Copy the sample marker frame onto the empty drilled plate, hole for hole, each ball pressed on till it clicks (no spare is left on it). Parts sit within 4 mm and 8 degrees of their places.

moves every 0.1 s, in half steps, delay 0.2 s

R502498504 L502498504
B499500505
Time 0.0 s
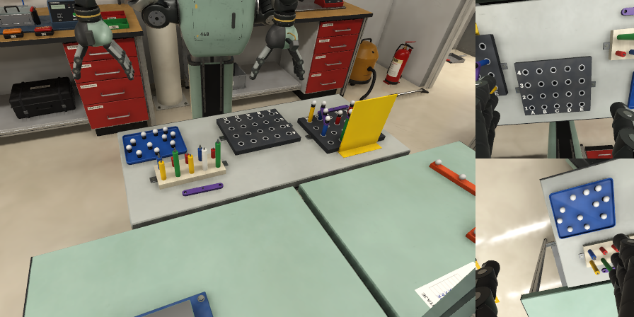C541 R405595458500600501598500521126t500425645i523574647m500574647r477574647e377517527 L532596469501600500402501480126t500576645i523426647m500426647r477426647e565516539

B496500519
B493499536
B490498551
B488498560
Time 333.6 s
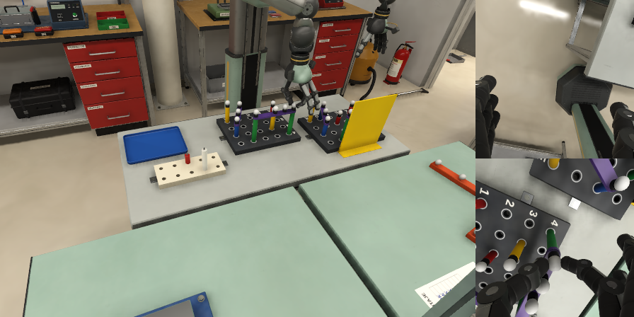C541 R555631486504600495578494438012t500485644i523577645m500514646r477578645e484531502 L654619588500600500414500449126t500576645i523426647m500426647r477426647e677518652

Rt500512495m500481492
Rt500502499m500497499
R499500503t500499500m500501500
Rt500499500
Rt500499500
R496500502t500499500m500501500
Rt500496500m500504500
Rt500491500i500511494m500509500r500511494
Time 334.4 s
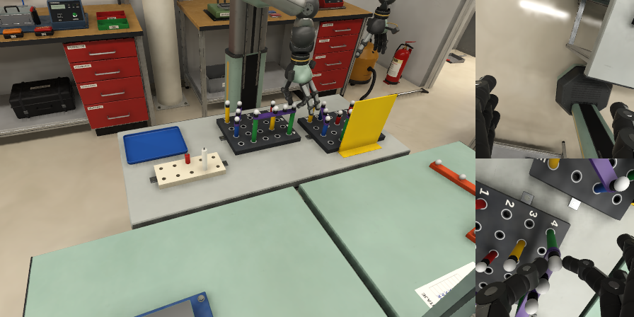C541 R555631487504600496578494438016t500483644i523577645m500516646r477577645e484531502 L654619588500600500414500449126t500576645i523426647m500426647r477426647e677519651

Rt500489500i500514492m500510500r500516491
R498496501t500492500i500514492m500507500r500519488
R498488501t500496500i500513492m500503500r500515490
R498478501i500510493r500510492
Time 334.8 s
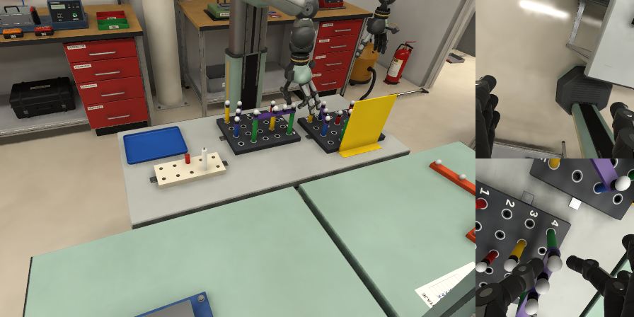C541 R555631487504600496578494438029t500476644i523585641m500523647r477585641e484531502 L654619588500600500414500449126t500576645i523426647m500426647r477426647e677519652

R494466505500498500500i500509493r500506495
R484454514500490500500i500506495
R472444524501480502500r500502498e477460506
R457440535502472504500e466442512
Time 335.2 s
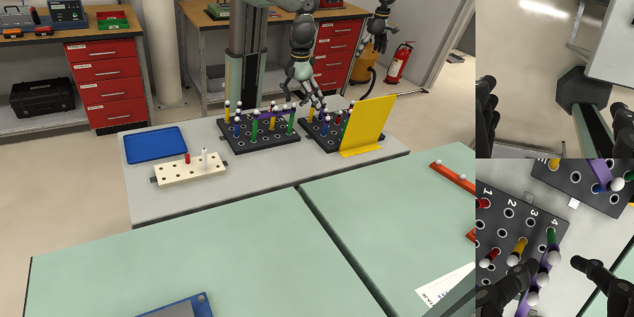C541 R554627487504600496578494438036t500472645i523598633m500526647r477600631e483529503 L654619588500600500414500449126t500576645i523426647m500426647r477426647e677519652

R449438543502468504500i500501499r500501499e458446515
R445440548503468505500e456448518
R447444547503466505500e461452520
R453456542503466505500e466466518
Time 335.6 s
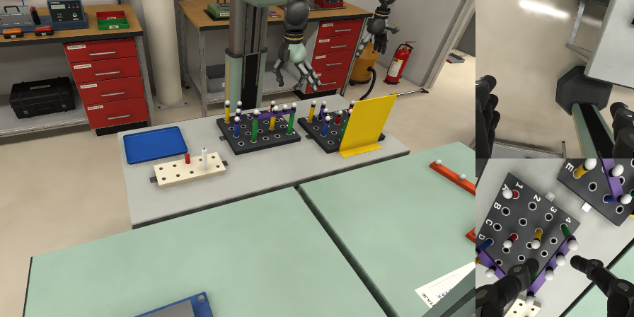C541 R546615494503600497589496454036t500472645i523602630m500526647r477602629e475519505 L654619588500600500414500449126t500576645i523426647m500426647r477426647e677518651

R462470533503468505500e478470515
R475486523502474504500e490472511
R486496513501482502500
hold
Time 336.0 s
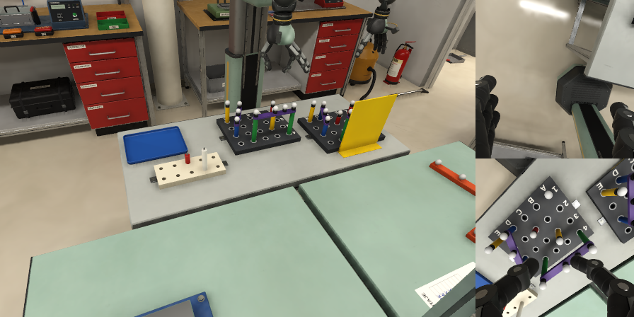C541 R536605502500600499597499478036t500472645i523602629m500526647r477602629e466511510 L654619588500600500414500449126t500576645i523426647m500426647r477426647e677518651

R496500502501498502500
hold
hold
hold
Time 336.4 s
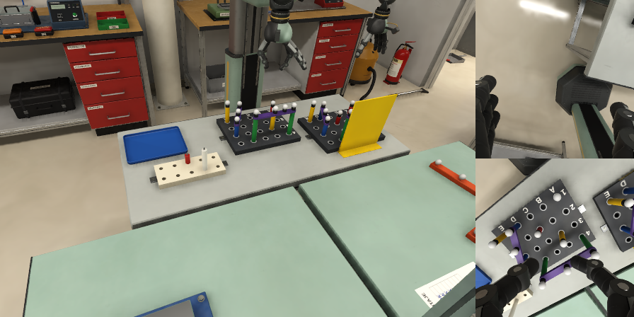C541 R534604504499600499599501486036t500472645i523602629m500526647r477602629e466509510 L654619588500600500414500449126t500576645i523426647m500426647r477426647e677518651

hold
hold
hold
hold
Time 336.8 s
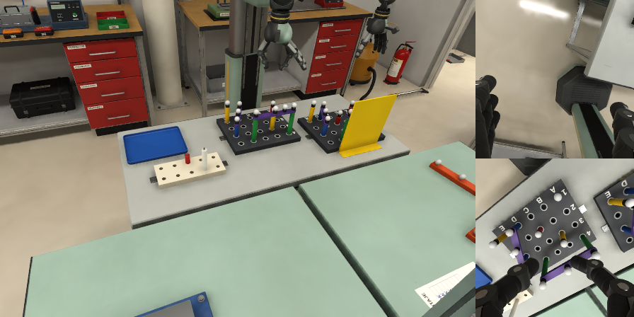C541 R534605504499600500599501486036t500472645i523602629m500526647r477602629e466509510 L654619588500600500414500449126t500576645i523426647m500426647r477426647e677518651

hold
hold
hold
